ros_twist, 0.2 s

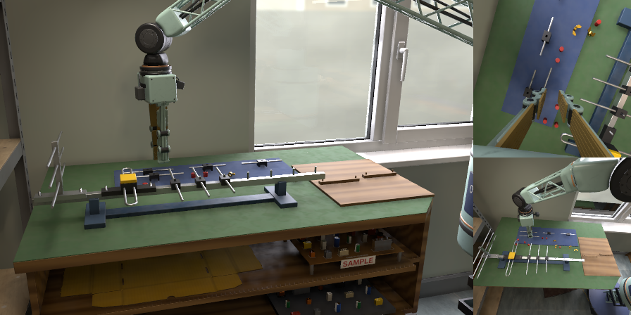R 943 -406 899, -1 0 -100, -23 97 1, 34. Base. Camera 1046 933 1293, -23 -93 -29, -97 24 0

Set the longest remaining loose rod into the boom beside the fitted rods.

twist: {linear: {x: 0.060, y: -0.074, z: -0.044}, angular: {x: 0.00, y: 0.01, z: -0.61}}
gripper: {position: 0.034}
cmd_vel: {linear: {x: 0.000, y: 0.000}, angular: {z: 0.00}}
